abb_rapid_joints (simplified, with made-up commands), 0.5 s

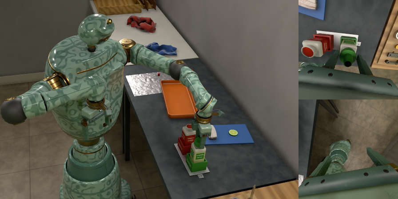R joints 136 60 -104 132 -100 114 -147, 334 -239 1126, 0 0 -100, 0 -100 0, 110. L joints 97 8 -86 47 124 -112 123, 624 99 1000, 0 0 -100, 73 -68 0, 55. Torso joints 322. Base. Camera 1154 -1000 2053, -49 66 -57, 79 62 4
T_ROB_R: MoveAbsJ [136.3,60.4,-103.6,132.2,-100.2,113.9,-147.5], v10, fine, tool0;
T_ROB_R: g_MoveTo 110.0;
T_ROB_L: MoveAbsJ [96.9,8.4,-86.2,47.5,123.7,-112.3,122.7], v10, fine, tool0;
T_ROB_L: g_MoveTo 54.8;
Set_torso [321.6];
Set_base [0.0,0.0,0.0];

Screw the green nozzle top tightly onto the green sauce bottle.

T_ROB_L: MoveAbsJ [96.5,8.1,-85.2,47.0,123.1,-112.9,119.7], v10, fine, tool0;
T_ROB_L: g_MoveTo 40.8;
